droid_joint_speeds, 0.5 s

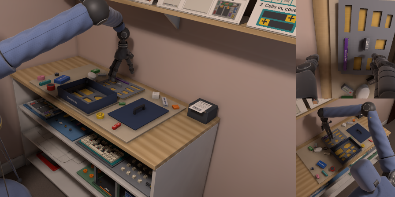R joints 118 11 -125 78 -67 32 -36, 902 -37 74, 0 0 -100, -98 -19 0, 152, tips 0 -91 177, 15 88 179, -15 87 179. Torso joints 498. Base. Camera 12 -1432 782, 55 69 -47, 80 -59 7

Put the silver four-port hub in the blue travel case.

[0.01, 0.03, 0.00, 0.01, -0.01, -0.01, 0.03, 0.17, 0.000, 0.036, 0.000, 0.000, -0.039, 0.001, 0.000, -0.042, 0.001, 0.000, 0.000, 0.000, 0.000]
